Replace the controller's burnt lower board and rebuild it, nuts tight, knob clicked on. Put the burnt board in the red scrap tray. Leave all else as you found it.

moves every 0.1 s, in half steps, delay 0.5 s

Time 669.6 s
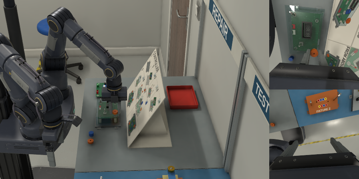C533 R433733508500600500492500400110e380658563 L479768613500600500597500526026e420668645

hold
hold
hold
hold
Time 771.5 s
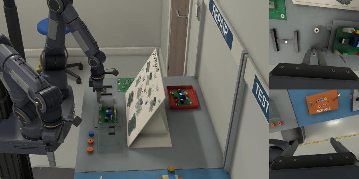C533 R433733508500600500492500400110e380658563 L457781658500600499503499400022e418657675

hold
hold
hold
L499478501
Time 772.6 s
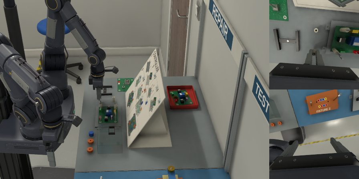C533 R433733508500600500492500400110e380658563 L457774658500600499504499400011e411655681

L510502395
L510514395
L510526401e516522406
L508534412
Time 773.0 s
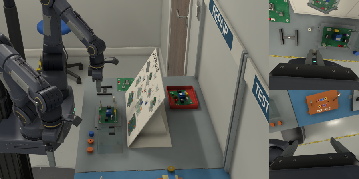C533 R433733508500600500492500400110e380658563 L458758648500600499504499400011e406655683

L504538436
L504538460
L502524483
hold
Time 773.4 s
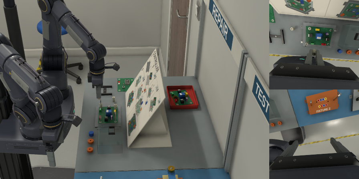C533 R433733508500600500492500400110e380658563 L461759625500600500504500400011e409658663

hold
hold
L497504503
L497508500
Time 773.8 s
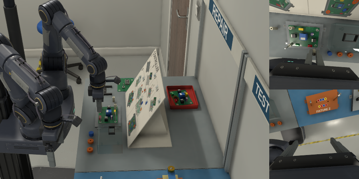C533 R433733508500600500492500400110e380658563 L462766613500600500504500400011e412662653

L499510501
L499510501
L499508501
hold
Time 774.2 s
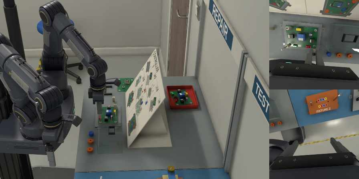C533 R433733508500600500492500400110e380658563 L462767613500600499504499400011e413662653

hold
hold
L499516504
L499534504
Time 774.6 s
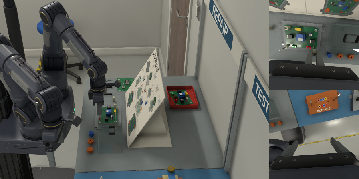C533 R433733508500600500492500400110e380658563 L462769613500600500504500400011e413663652

L499536501
L499526501
L499516501
L499510501
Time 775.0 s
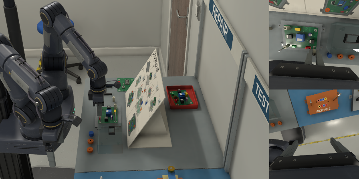C533 R433733508500600500492500400110e380658563 L462771613500600500504500400011e414663651

hold
L499500501500500500511
hold
hold
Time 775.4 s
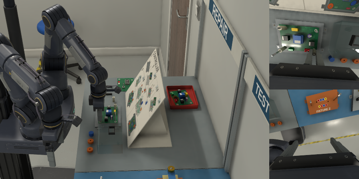C533 R433733508500600500492500400110e380658563 L462777613500600500504500400011e416665648

hold
hold
hold
hold
hold
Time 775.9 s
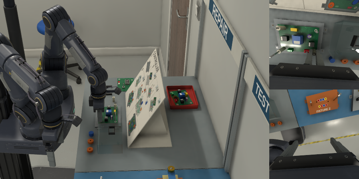C533 R433733508500600500492500400110e380658563 L462778613500600500504500400012e416665648

L497486503
L497472503
L499460501
L500454506
L505456524
L510468548
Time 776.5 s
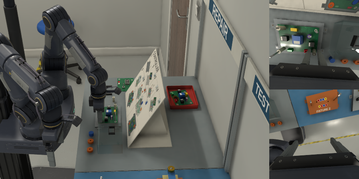C533 R433733508500600500492500400110e380658563 L462777613500600500504500400022e416665648

L519482571
L523494587
L526502592e509488541
L525508594
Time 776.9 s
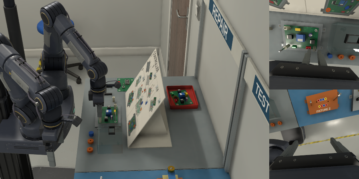C533 R433733508500600500492500400110e380658563 L463767616500600500504500400022e413662654

L524510592
L524514592
L523518584
L522524577
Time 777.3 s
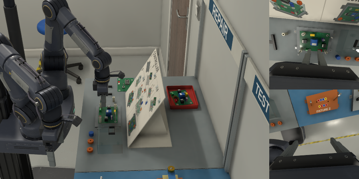C533 R433733508500600500492500400110e380658563 L468766634500600499504499400022e415659664

L515530557
L509530535
L502520518
hold
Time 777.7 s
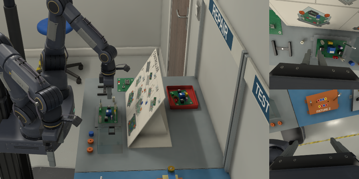C533 R433733508500600500492500400110e380658563 L473770652500600499504499400022e419658673

hold
hold
hold
L500512500
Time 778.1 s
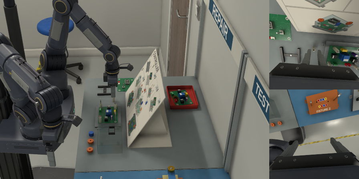C533 R433733508500600500492500400110e380658563 L475775659500600500504500400022e424659674

L500524500
L500530500
L499526501
L497520500
L499512501
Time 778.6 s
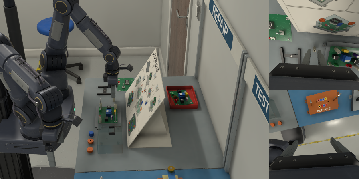C533 R433733508500600500492500400110e380658563 L475776659500600500504500400022e425659673

L497506503
hold
hold
L499498501501498499478
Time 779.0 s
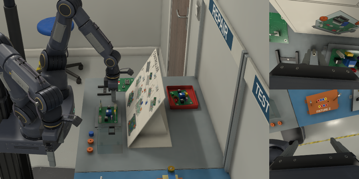C533 R433733508500600500492500400110e380658563 L476782658500600500504500400022e429661671

hold
L499498501500500500500
hold
hold
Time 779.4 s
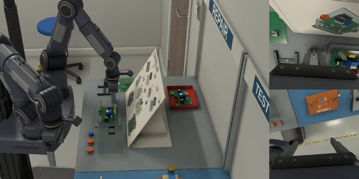C533 R433733508500600500492500400110e380658563 L475783659500600500504500400022e430661671

L499500501
hold
hold
L499476501
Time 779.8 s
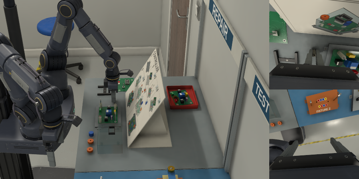C533 R433733508500600500492500400110e380658563 L475782659500600500504500400010e430661670

L499454499
L499444486500506500500
L500442470500512500500
L502440450500514500500
L504440433500516500500
L507454419500518500500e489502471
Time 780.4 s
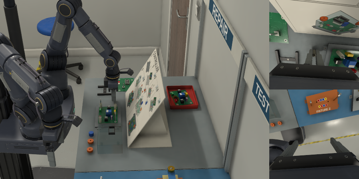C533 R433733508500600500492500400110e380658563 L476778658500600500504500400010e426660672

L506470411500518500500e500508456
L506478408500518500500e506512452
L506480408497518500500e508514453
L508490412497518500500
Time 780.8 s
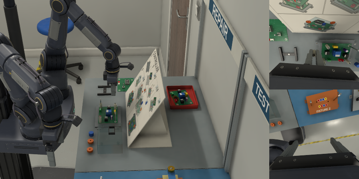C533 R433733508500600500492500400110e380658563 L476765648500600500494500400010e420658673

L506500416499518499500
L505516439500514500500
L501524463500510500500
L501518484
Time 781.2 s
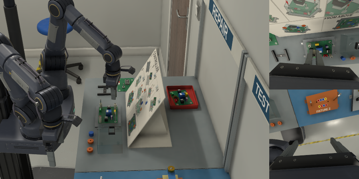C533 R433733508500600500492500400110e380658563 L478760628500600500481500402010e421660663

hold
hold
hold
L499502504497500500500
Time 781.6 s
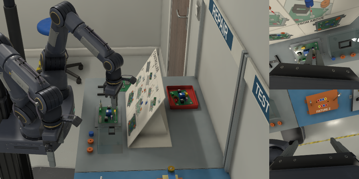C533 R433733508500600500492500400110e380658563 L479762614500600501470501405010e424665654

L499506504
L497510503
L497512503
hold
hold
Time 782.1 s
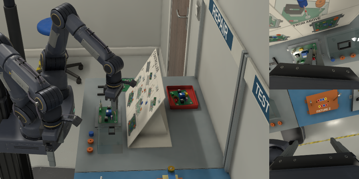C533 R433733508500600500492500400110e380658563 L479763613500600500470500405010e425665654

hold
L499516501
L499536501
L499546501
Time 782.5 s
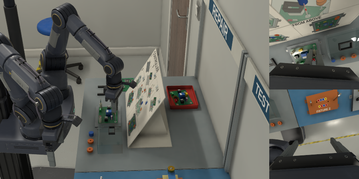C533 R433733508500600500492500400110e380658563 L479766614500600499470499405010e425665653

L497544503
L497536503
L499526501
L499516501
